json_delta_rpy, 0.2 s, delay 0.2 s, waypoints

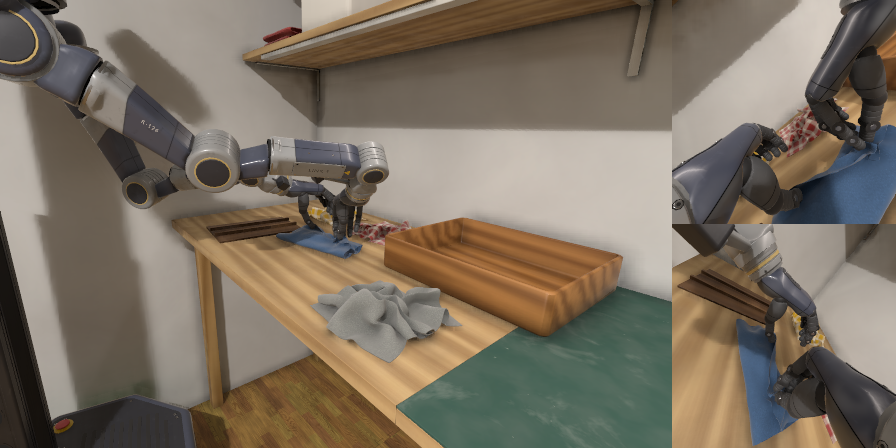R 629 -131 807, -5 15 -99, 27 96 13, 0, tips 14 41 124, 22 52 126, 3 52 125, -13 51 122, -28 53 110. L 635 -18 821, 41 2 -91, -91 -4 -41, 56, tips 15 -11 124, 21 -82 125, 4 -82 126, -12 -83 122, -27 -85 110. Base. Camera 226 -893 1070, 44 86 -27, 89 -46 1

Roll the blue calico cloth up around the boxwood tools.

{"right": {"position": {"x": 2.9, "y": -5.4, "z": -0.2}, "grip": 0.33, "thumb": {"thumb_x": 1.0, "thumb_y": -18.5, "thumb_z": 0.4}, "index": {"index_x": -0.8, "index_y": 17.8, "index_z": -0.7}, "middle": {"middle_x": 0.5, "middle_y": 17.1, "middle_z": 0.1}, "ring": {"ring_x": 0.7, "ring_y": 18.6, "ring_z": -0.7}, "little": {"little_x": 0.2, "little_y": 17.9, "little_z": -0.8}}, "left": {"position": {"x": -0.2, "y": 0.2, "z": 0.2}, "grip": 0.59, "thumb": {"thumb_x": -0.5, "thumb_y": 0.7, "thumb_z": 0.2}, "index": {"index_x": 0.3, "index_y": -1.0, "index_z": 0.6}, "ring": {"ring_x": 0.0, "ring_y": -0.2, "ring_z": 0.0}, "little": {"little_x": 0.1, "little_y": 0.0, "little_z": 0.0}}}
